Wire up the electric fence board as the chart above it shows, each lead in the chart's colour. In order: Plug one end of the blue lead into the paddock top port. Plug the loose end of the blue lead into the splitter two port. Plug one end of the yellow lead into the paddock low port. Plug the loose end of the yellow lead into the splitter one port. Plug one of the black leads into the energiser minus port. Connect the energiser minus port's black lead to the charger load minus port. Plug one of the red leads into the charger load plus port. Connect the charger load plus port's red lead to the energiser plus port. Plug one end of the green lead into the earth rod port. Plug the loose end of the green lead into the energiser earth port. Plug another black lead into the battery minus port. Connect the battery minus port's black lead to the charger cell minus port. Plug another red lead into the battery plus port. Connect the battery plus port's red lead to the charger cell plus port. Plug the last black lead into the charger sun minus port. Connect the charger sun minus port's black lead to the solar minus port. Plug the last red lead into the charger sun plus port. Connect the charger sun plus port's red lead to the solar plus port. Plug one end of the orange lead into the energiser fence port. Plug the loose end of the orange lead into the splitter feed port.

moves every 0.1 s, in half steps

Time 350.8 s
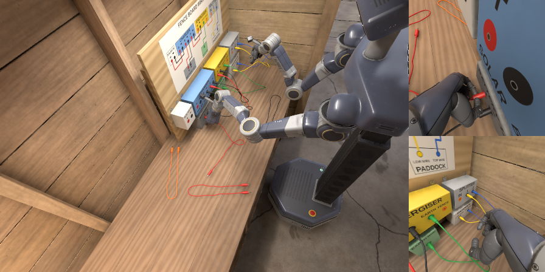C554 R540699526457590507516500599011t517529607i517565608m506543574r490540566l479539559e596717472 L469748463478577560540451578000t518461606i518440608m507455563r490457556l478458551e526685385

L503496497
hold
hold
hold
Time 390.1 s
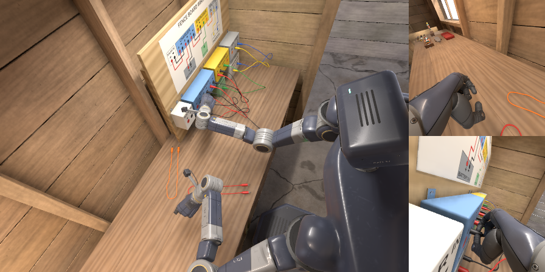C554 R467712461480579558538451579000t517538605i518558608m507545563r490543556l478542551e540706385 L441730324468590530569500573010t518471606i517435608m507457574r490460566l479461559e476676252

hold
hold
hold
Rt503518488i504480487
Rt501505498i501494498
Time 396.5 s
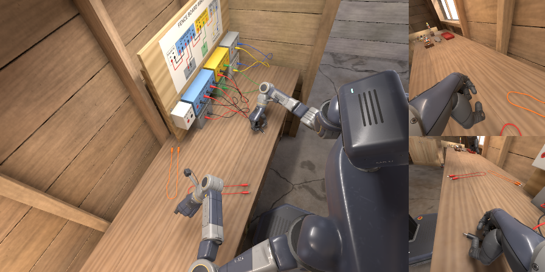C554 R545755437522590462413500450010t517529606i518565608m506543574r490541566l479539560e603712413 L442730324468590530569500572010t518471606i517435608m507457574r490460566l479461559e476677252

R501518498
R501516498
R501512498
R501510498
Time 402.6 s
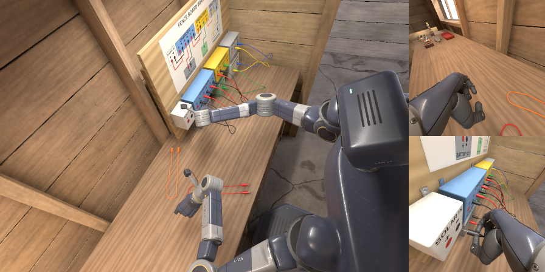C554 R462712433461590519544500590001t518534606i519556608m506545562r490543556l478542551e545680416 L442730324468590530569500572010t518471606i517435608m507457574r490460566l479461559e476677252

R499500502t501506497i501494497
Ri501495498
R503498499
R503498499
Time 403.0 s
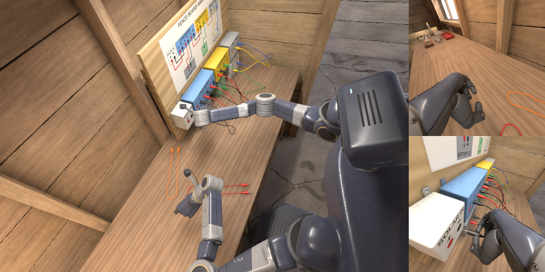C554 R461712433461590519544500590002t518534606i518557608m506545562r490543556l478542551e544680416 L441730324468590530569500572010t518471606i517435608m507457574r490460566l479461559e476677252

Ri501494497
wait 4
R504498500
hold
hold
hold
R503500499504498510500
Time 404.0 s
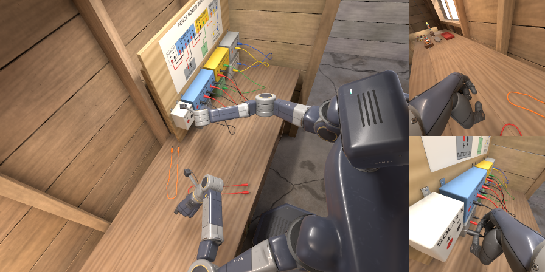C554 R461712433461590519544500590002t518534606i518557608m506545562r490543556l478542551e544680416 L442730324468590530569500572010t518471606i517435608m507457574r490460566l479461559e476677252

R503500499510496519500
R505498498513494522500
R505498498513494522500t500505498
R503500499513494522500
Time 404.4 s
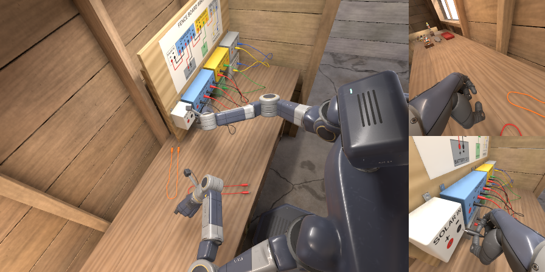C554 R461712433447581525541499591002t518534606i518557608m506545562r490543556l478542551e550685419 L442730324468590530569500572010t518471606i517435608m507457574r490460566l479461559e476677252

R501500498511494522500e524514510
R501498498506496513500
R503498499
hold
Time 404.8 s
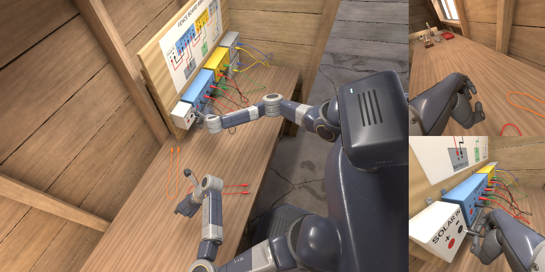C554 R461712433438574527538498592002t518534606i518557608m506545562r490543556l478542551e554687420 L442730324468590530569500572010t518471606i517435608m507457574r490460566l479461559e476676252

hold
hold
R501496498496506490500
R501496498491512479500
R499496497488516476500
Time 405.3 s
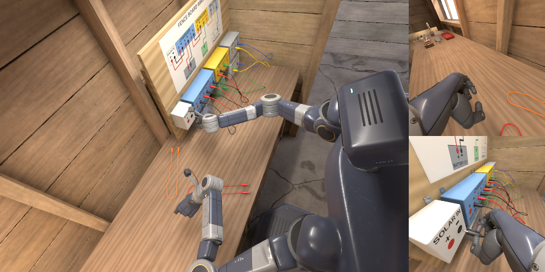C554 R461712433445579527542498591002t518534606i518557608m506545562r490543556l478542551e550685419 L442730324468590530569500572010t518471606i517435608m507457574r490460566l479461559e476676252

R501496498488516476500
R501496498486514477500
R501496498487514480500
R503498499493508486500
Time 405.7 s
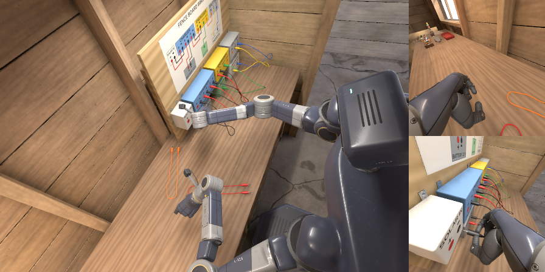C554 R461712433463590524552499586002t518534606i518557608m506545562r490543556l478542551e541679413 L441730324468590530569500572010t518471606i517435608m507457574r490460566l479461559e476676252

R503498499
hold
hold
hold
R502498501500502500500
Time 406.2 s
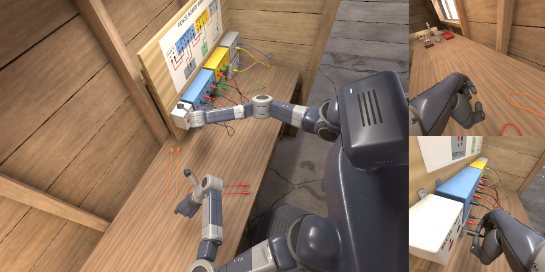C554 R461712432465591523552498585002t518534606i518557608m506545562r490543556l478542551e540679412 L442730324468590530569500572010t518471606i517435608m507457574r490460566l479461559e476676252

R499498502
R494498504
R493498506
R493498506
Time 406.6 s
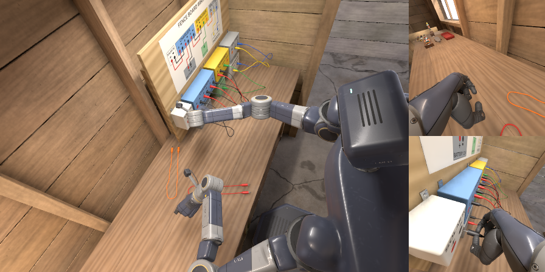C554 R460712433466591523553498585002t518534606i518557608m506545562r490543556l478542551e539678411 L441730324468590530569500572010t518471606i517435608m507457574r490460566l479461559e476676252

R494500504
R495500502
R497498503
R499498504
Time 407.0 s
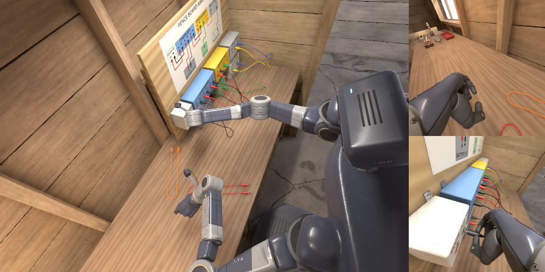C554 R458712434466591523553498585002t517534606i518557608m506545562r490543556l478542551e538677410 L442730324468590530569500572010t518471606i517435608m507457574r490460566l479461559e476676252

hold
Rt501507497i501493495
Rt502508497i502492495
Rt502511494i503489493m500500501r499500501l501499501
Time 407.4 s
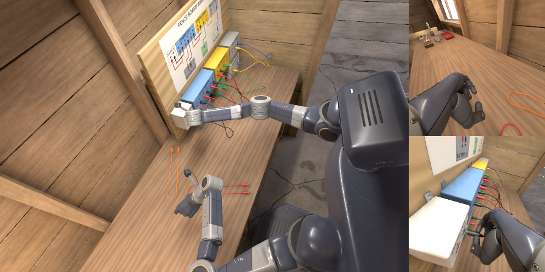C554 R458712434466591523553498585001t517534606i519556608m506545562r490543556l478542551e537677410 L442730324468590530569500572010t518471606i517435608m507457574r490460566l479461559e476676252

R496498500t503520489i504482488m500499502r499499501
R488498502t505528480i504474479
R484496498t506529478i500473476m501500500
R484496498t508529478i505472475m500501499r500501499
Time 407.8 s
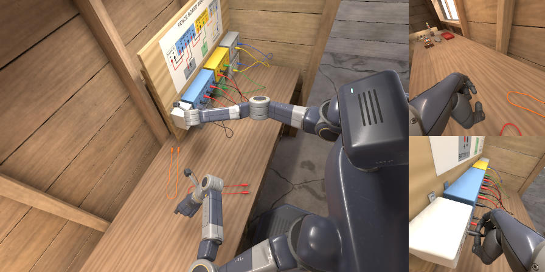C554 R456712435466591523553498585000t514536606i519557608m506544564r490542557l478541552e536676409 L442730324468590530569500572010t518471606i517435608m507457574r490460566l479461559e476676252

R483496500t508528479l500500499
R482496501
R484496502t509526480
hold
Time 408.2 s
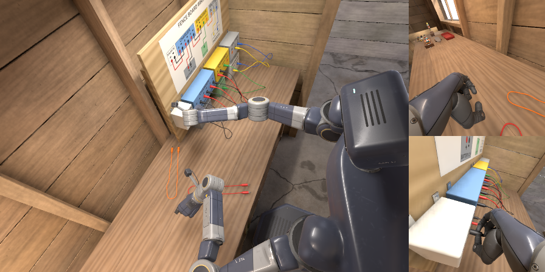C554 R455712435466591523554498584000t514538605i518558609m506545563r490543556l478541551e534675407 L442730324468590530569500572010t518471606i517435608m507457574r490460566l479461559e476676252

R487496499
R489496500
R500498500
R508498501
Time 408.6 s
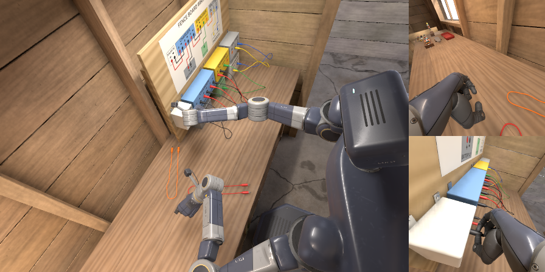C554 R455712435466591523553498585000t514538605i518558609m506545563r490543556l478541551e534675407 L442730324468590530569500572010t518471606i517435608m507457574r490460566l479461559e476676252

R514498502e513500516
R517498500500500500500
hold
hold
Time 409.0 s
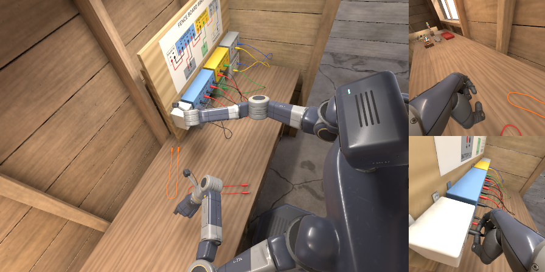C554 R455712435465591523552499585000t516537606i519558609m506545563r490543556l478541551e536676410 L441730324469590530569500573010t518471606i517435608m507457574r490460566l479461559e476677252

R507496499500500500500 B500500500
hold
hold
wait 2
R504498500500500500500
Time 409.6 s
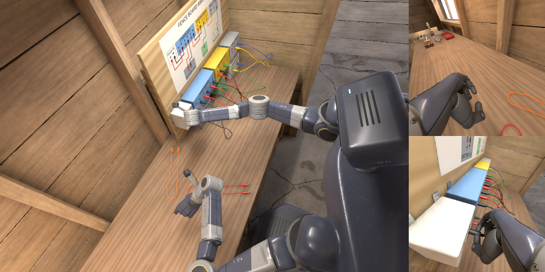C554 R455712435465591523552499585000t516537606i519558609m506545563r490543556l478541551e536676410 L441730324468590530569500573010t518471606i517435608m507457574r490460566l479461559e476677251

hold
hold
hold
R503498499
hold
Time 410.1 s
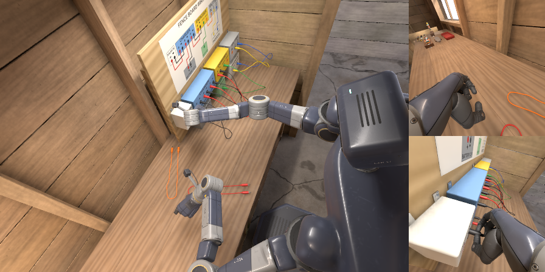C554 R455712435465591523552499586000t516537606i519558609m506545563r490543556l478541551e536676409 L441730324468590530569500573010t518471606i517435608m507457574r490460566l479461559e476677252

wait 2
Rt506521486i506476482
Rt502508496i501490495
Rt500499500i500501500
Rt500498500i500502500
Rt501497500i500504500
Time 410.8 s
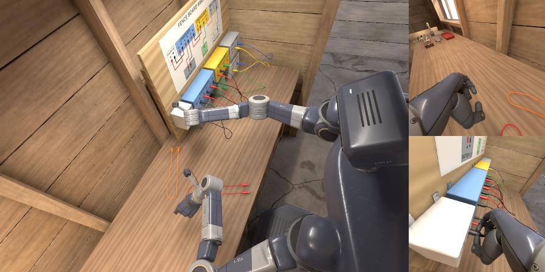C554 R455712435465591523552499585003t516535606i518560609m506545563r490543556l478541551e536676409 L441730324468590530569500573010t518471606i517435608m507457574r490460566l479461559e476677252

Rt501496500i500504499
Rt501493500i500506499m500499505r500498503l500500503
Rt501495500i500504499m500500506r500499503l500499503
Rm500500506r500498507l501498506
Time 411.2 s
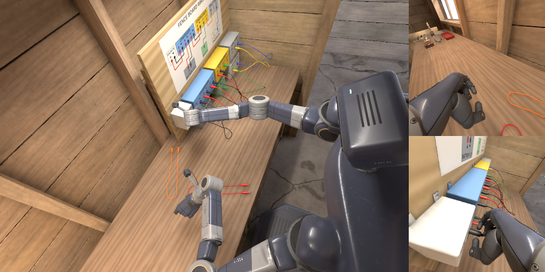C554 R455712435465591523552499585011t517529606i518566608m506545568r490542559l478541553e536676409 L441730324468590530569500573010t518471606i517435608m507457574r490460566l479461559e476677252

Ri499500500m500500505r500499504l501499504
R504498500m500499505l500500503
R508490501r500500502l500500502
R513482499i500499500
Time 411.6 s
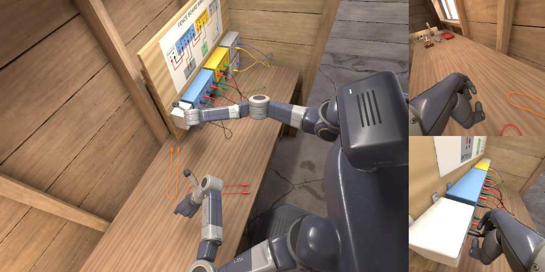C554 R456711435465591523552499585011t517529606i517566608m506544573r490541563l478540558e536676410 L441730324468590530569500573010t518471606i517435608m507457574r490460566l479461559e476677252

R517474496m500500501r500500502
R521468491500496500500r500500502l501500501
R532464480500488500500l501500501
R542466470500478500500
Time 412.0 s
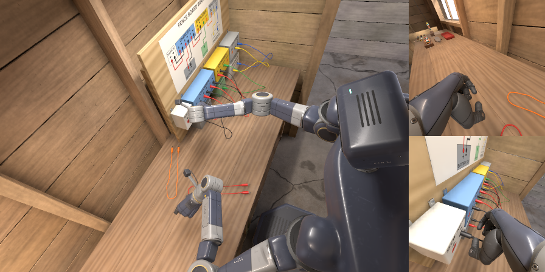C554 R461704432464591521546498589011t517529606i517565608m506544574r490541565l479539559e540675414 L441730324468590530569500573010t518471606i517435608m507457574r490460566l479461559e476677252

R547474459500462500500r500499501e552516542
R549482449500450500500e560518544
R548486444500446500500e563518541
R545490443498446499500e562518534
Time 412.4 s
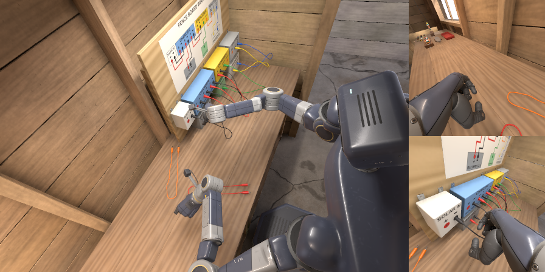C554 R471700420458591507512498599011t517529606i517565608m506544574r490540566l479539559e553679423 L441730324468590530569500573010t518471606i517435608m507457574r490460566l479461559e476677251

R542490444498446499500e560516528
R540492443500444500500e559516524
R538492442499444502500e555516518
R539494440497446501500e554516515
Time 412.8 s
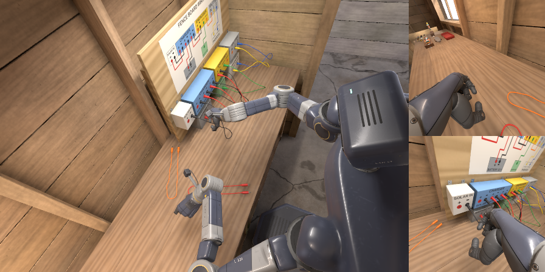C554 R479699407459591489471499596011t517529606i517565608m506544574r490540566l479539559e566683429 L441730324468590530569500573010t518471606i517435608m507457574r490460566l479461559e476677252

R537496440498446499500e551516512
R534498438500446500500e546514508
R532498437500446500500e543514506
R532498437498444499500e542514504
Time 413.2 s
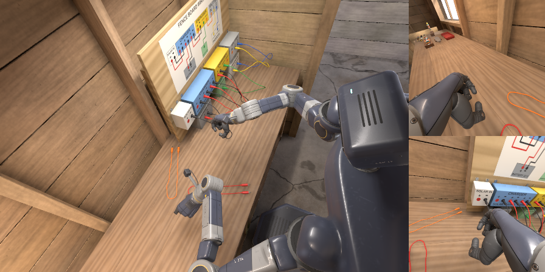C554 R487699393467591473435499576011t517529606i517565608m506544574r490540566l479539559e576686431 L441730324468590530569500573010t518471606i517435608m507457574r490460566l479461559e476677252

R532498437498444499500e538514502
R532500437499446502500e532512500
R532500437500446500500
R533498435498446499500
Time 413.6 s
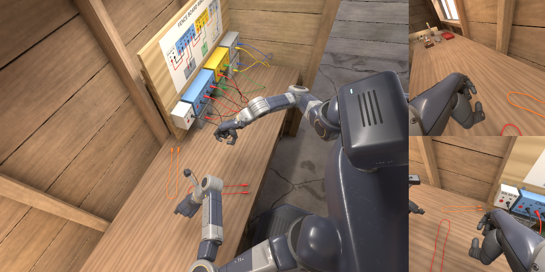C554 R494699379481591462410499543011t517529606i517565608m506544574r490540566l479539559e583688431 L441730324468590530569500573010t518471606i517435608m507457574r490460566l479461559e476677252

R531498435498446499500
R531500435498446499500
R531500435500444500500e494500500
R530500437500444500500e487498499
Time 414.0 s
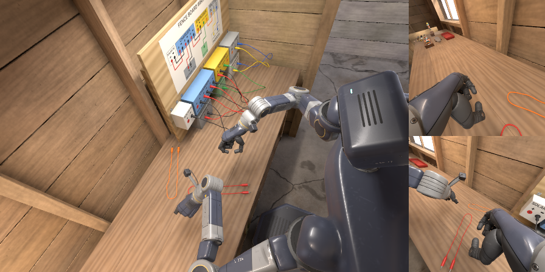C554 R501699365498590457400500503011t517529606i517565608m506544574r490540566l479539559e583689431 L441730324468590530569500573010t518471606i517435608m507457574r490460566l479461559e476677252

R526508441500446500500e480504496
R520516445498446499500e475510492
R512528453498444499500
R507540462500446500500
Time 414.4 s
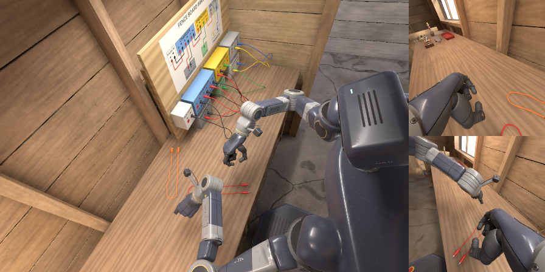C554 R506703354516590460407500463011t517529606i517565608m506544574r490540566l479539559e578691429 L441730324468590530569500573010t518471606i517435608m507457574r490460566l479461559e476677252

R501556470500446500500
R495564476500446500500
R491566479500446500500
R491568479500444500500
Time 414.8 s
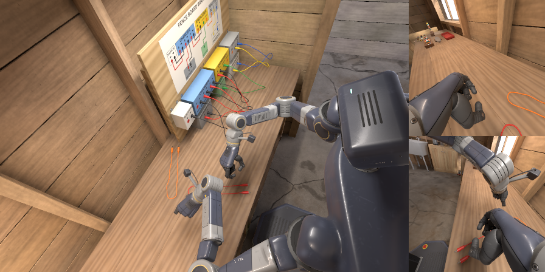C554 R505717350532590469430500429011t517529606i517565608m506544574r490540566l479539559e570696424 L441730324468590530569500573010t518471606i517435608m507457574r490460566l479461559e476677252

R491568479499444502500e444504473
R493568480499446502500
R493568480502446501500
R493568480502448501500
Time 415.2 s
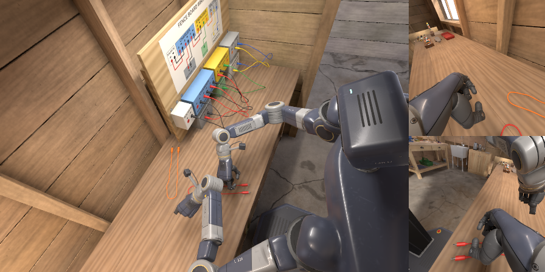C554 R503732346542590484464500407011t517529606i517565608m506544574r490540566l479539559e557697417 L441730324468590530569500573010t518471606i517435608m507457574r490460566l479461559e476677252

R494568483500454500500
R497566486499462502500
R499552491501476503500e470500473
R501538498501490503500
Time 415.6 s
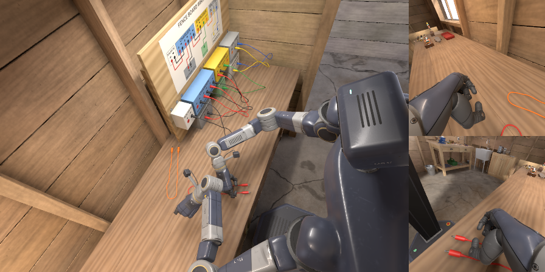C554 R502745343544590495488500401011t517529606i517565608m506544574r490540566l479539559e548698409 L441730324468590530569500573010t518471606i517435608m507457574r490460566l479461559e476677252

R502520501
R503508499500498500500
hold
hold
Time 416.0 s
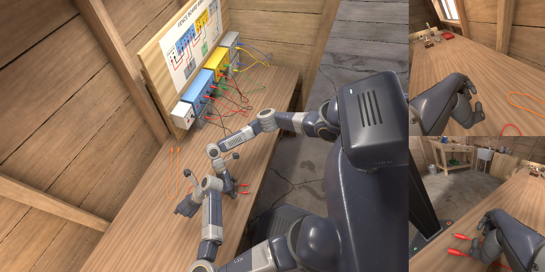C554 R502747343544590495489500401011t517529606i517565608m506544574r490540566l479539559e547698407 L441730324468590530569500573010t518471606i517435608m507457574r490460566l479461559e476677252

hold
hold
hold
R505500504
hold
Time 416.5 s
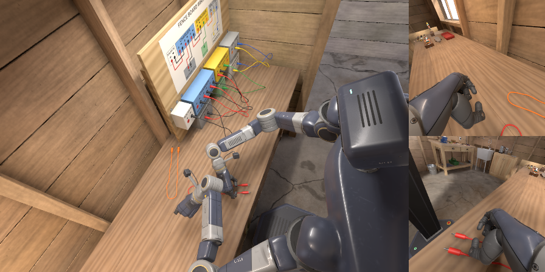C554 R502747344544590495489500401011t517529606i517565608m506544574r490540566l479539559e547698408 L441730324468590530569500573010t518471606i517435608m507457574r490460566l479461559e476677252

hold
R503498499
hold
R505502498
R523514496500494500500
R541528495499486502500
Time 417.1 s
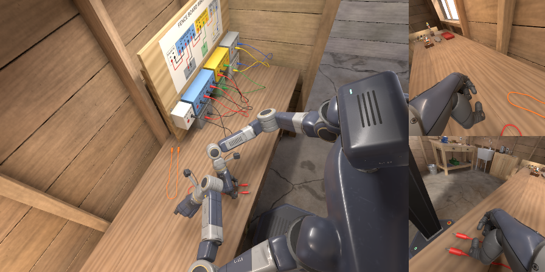C554 R504749344544590496490500400011t517529606i517565608m506544574r490540566l479539559e548699408 L441730324468590530569500573010t518471606i517435608m507457574r490460566l479461559e476677252

R545530496499484502500
R538526498500488500500
R522522498500492500500
R508520497
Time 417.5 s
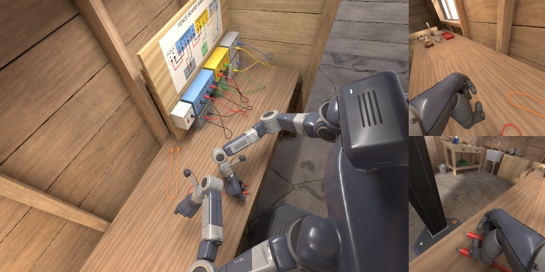C554 R511755343544590500500500400011t517529606i517565608m506544574r490540566l479539559e552703407 L441730324468590530569500573010t518471606i517435608m507457574r490460566l479461559e476677252

R502514494e495498496
R502510490
R501510487
R503512488
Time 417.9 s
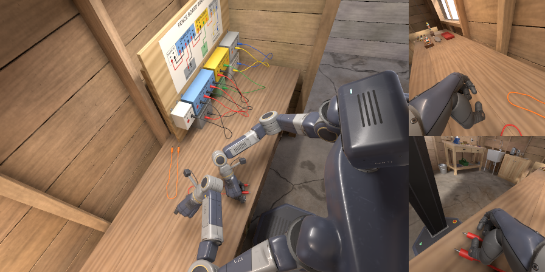C554 R511757341544590500500500400011t518529606i517565608m506544574r490540566l479539559e551703406 L441730324468590530569500573010t518471606i517435608m507457574r490460566l479461559e476676252

R504512491t499500501
R502512494
hold
hold
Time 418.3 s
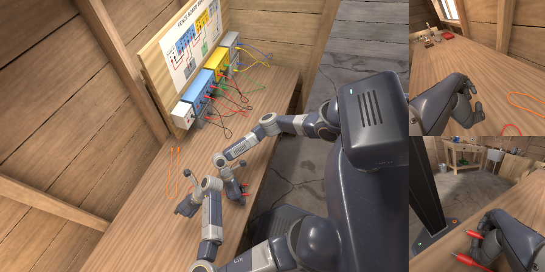C554 R511759340544590500500500400010t518529607i517565608m506544574r490540566l479539559e550703405 L441730324468590530569500573010t518471606i517435608m507457574r490460566l479461559e476677252

hold
Rt500504500i501496500
Rt500505500i501495500
Ri501495500
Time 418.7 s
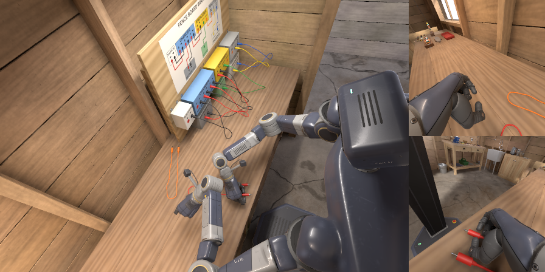C554 R511759340544590500500500400007t518531607i518562608m506544574r490540566l479539559e550703405 L441730324468590530569500573010t518471606i517435608m507457574r490460566l479461559e476677252

Ri500495500
Ri500495500
Ri500497500
Rt500502498i501497498m500500499r500500499
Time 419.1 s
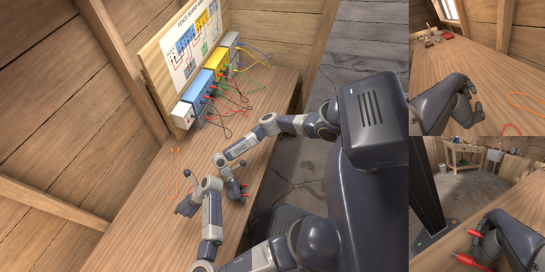C554 R511759340544590500500500400003t518533607i518558608m506544574r490540566l479539559e550703405 L441730324468590530569500573010t518471606i517435608m507457574r490460566l479461559e476676252

Rt500507496i501493496m500500497r500500497l500500497
hold
Rt500504498i501495498m500500497r500500497l501500497
Rt501504498m500500497r500500497l501501498
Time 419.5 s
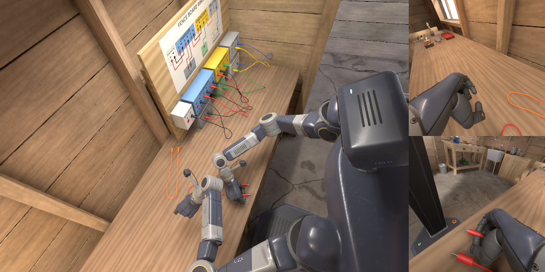C554 R511759340544590500500500400001t518534606i519557607m506544571r490540563l479539556e550704405 L441730324468590530569500573010t518471606i517435608m507457574r490460566l479461559e476676252

Rm500500497l501501498
Rm500500497r500500497l500500498
Rm500500497l500500498
R502496501500504500500m500500497r500501497l500500498
